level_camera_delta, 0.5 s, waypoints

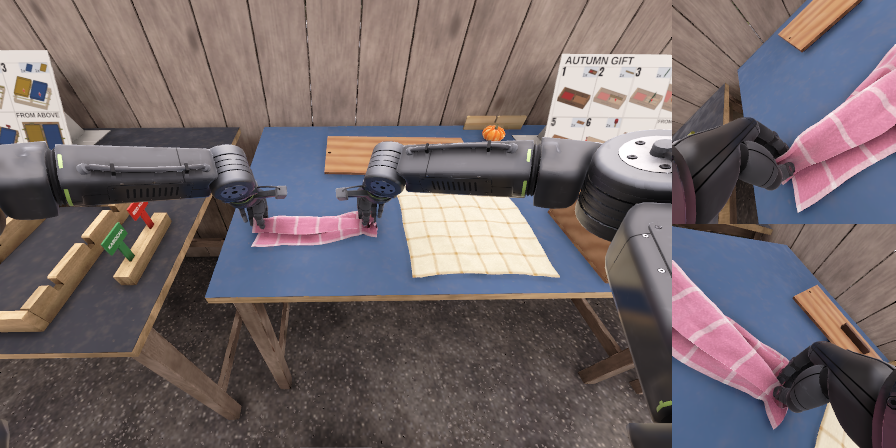R 66 454 448, 2 99 -16, -11 16 98, 0, tips 13 37 103, 17 49 105, 3 48 105, -10 42 102, -23 44 92. L -168 451 434, 2 99 -16, 12 -16 -98, 1, tips 13 -37 102, 18 -50 104, 4 -51 104, -10 -47 102, -24 -48 92. Base. Head 0 46. Camera 483, 0 72 69, 100 0 0

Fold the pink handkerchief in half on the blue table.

R499510503522499503500t502511495i500490496m501495498r500500500l500500500 L500512502522500502499t501490496i499508497m500503499r500500500l500500500
